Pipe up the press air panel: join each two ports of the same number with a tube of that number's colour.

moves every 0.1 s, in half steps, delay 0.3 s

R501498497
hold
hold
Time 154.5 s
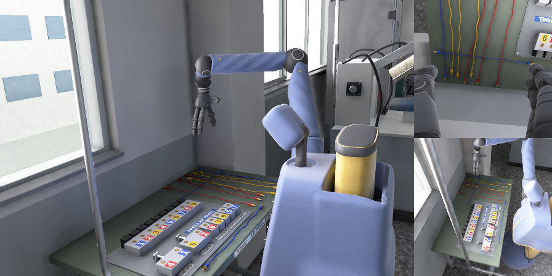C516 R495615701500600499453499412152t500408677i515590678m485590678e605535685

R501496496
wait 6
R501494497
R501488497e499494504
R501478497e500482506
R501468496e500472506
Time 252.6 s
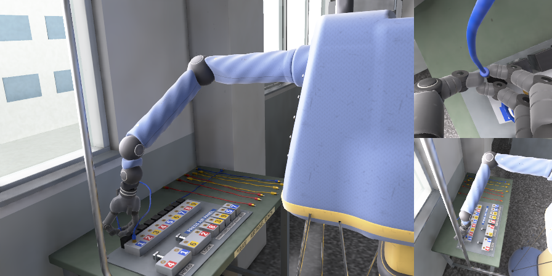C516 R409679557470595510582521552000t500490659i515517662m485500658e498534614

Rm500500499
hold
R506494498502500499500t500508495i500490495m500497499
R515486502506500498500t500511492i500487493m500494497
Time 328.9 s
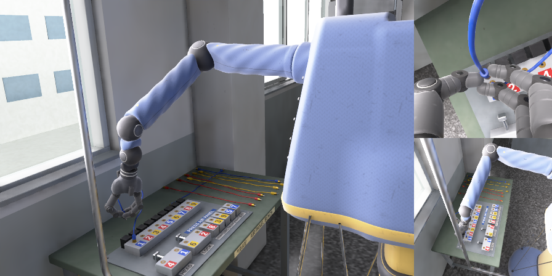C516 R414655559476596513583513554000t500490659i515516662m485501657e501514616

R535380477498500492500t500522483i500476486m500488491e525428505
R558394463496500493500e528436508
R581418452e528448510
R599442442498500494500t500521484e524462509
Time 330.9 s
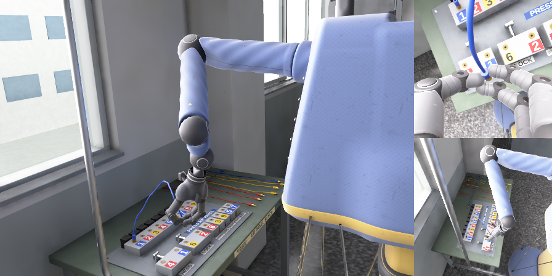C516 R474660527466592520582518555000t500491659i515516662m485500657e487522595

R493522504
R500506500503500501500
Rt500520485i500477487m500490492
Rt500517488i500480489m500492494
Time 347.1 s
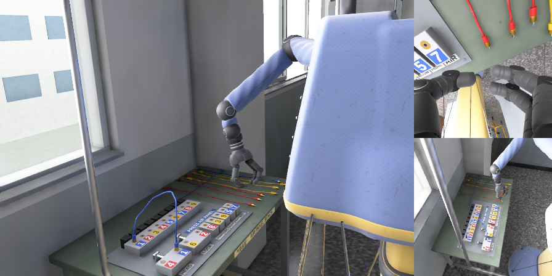C516 R543674634532592478585483551021t500478659i515521660m485521660e593524671

R501512497e487536498
hold
hold
hold
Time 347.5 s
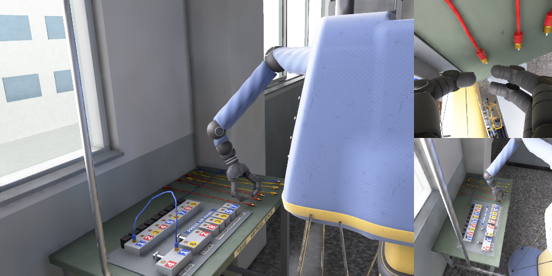C516 R543686635544584468582477553021t500478659i515521660m485521660e582533669

hold
hold
hold
hold
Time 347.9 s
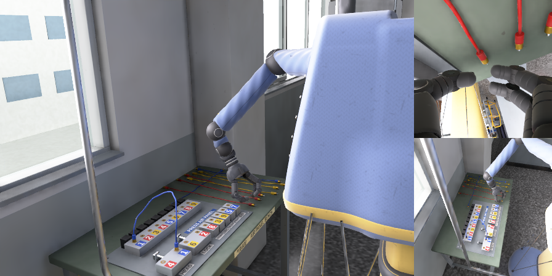C516 R543686635544584468582477553021t500478659i515521660m485521660e583534670

R503514501501498497500e494526495
R506528505503496497500e489544497
R505534503505496496500e486538494
R503528503504496499500
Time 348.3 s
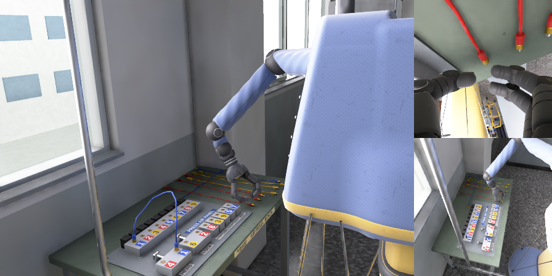C516 R543686635544584469582477553021t500478659i515521660m485521660e582536669

R504522499
R503514497502500499500
R501506497
hold
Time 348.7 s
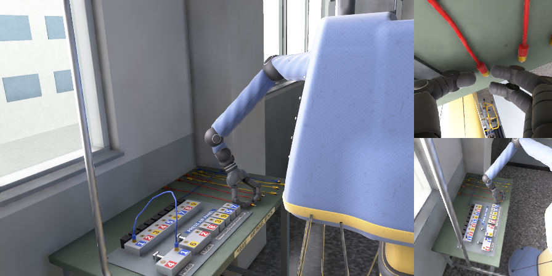C516 R544694636547584472579474555021t500478659i515521660m485521660e580542669

hold
Rt500505501i500495500m500495500
hold
Ri500495500m500495500
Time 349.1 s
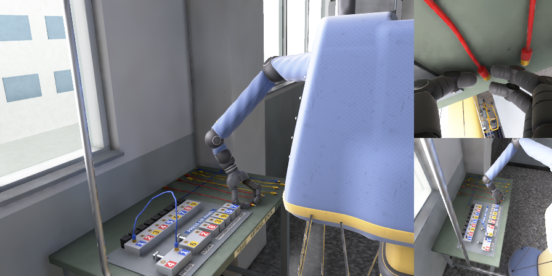C516 R544694636546584472580475555019t500479658i515521660m485521660e580542669

Rt500503501i500495500m500495500
Rt500503500i500495500m500495500
R506504498t500503500i500495500m500495500
Rt500504500m500495500
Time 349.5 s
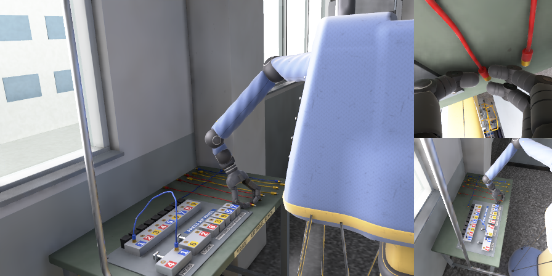C516 R543694636546584472580475555010t500483658i515516660m485516660e580542669

Rt500499500i500501501m500495500
Rt500503498i500497499m500498498
Rt500511492i500490495m500492494
Rt500519487i500484491m500487490
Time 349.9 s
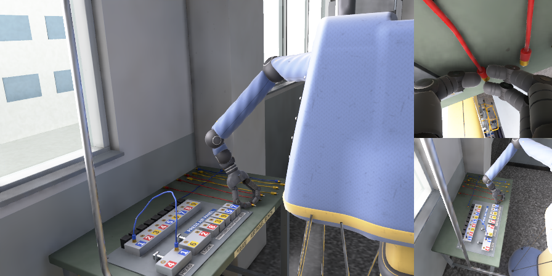C516 R544695637546584472580474555004t500486659i515514660m485510660e580542669

Rt500520486i500481490m500487492
Rt500518488i500480490m500491495
Ri500479490
Rt500518488m500491495
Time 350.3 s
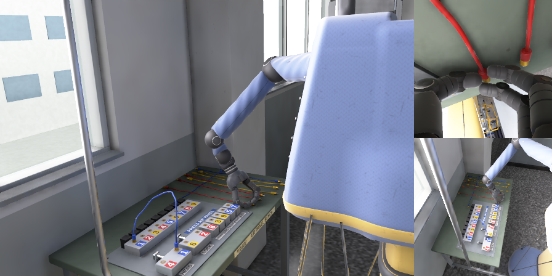C516 R544695636547584472580474555000t500489656i515515658m485501654e579542669

hold
hold
R501486497501500502500t500515490i500481492m500494496
R499466498501500504500t500514491i500482492
R494434502505500511500t500512492i500483492m500496497
